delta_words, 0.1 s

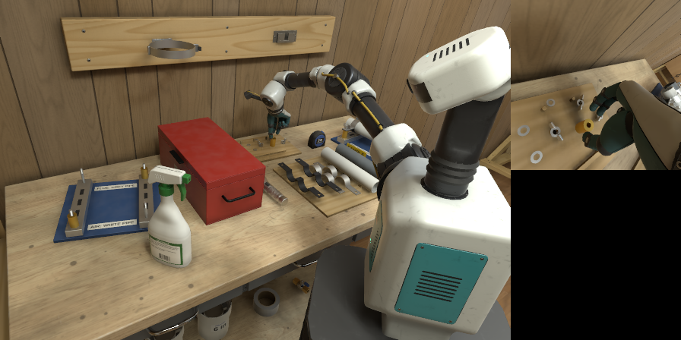R 121 601 1244, 0 100 0, 40 0 92, 36, tips 15 21 124, 24 72 125, 6 72 125, -10 40 66, -22 39 60. Base. Camera 666, 4 53 85, 100 -8 0

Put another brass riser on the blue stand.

R right 1 down 4t500501500i500500500m500499500r500500500l500500500 B500500500
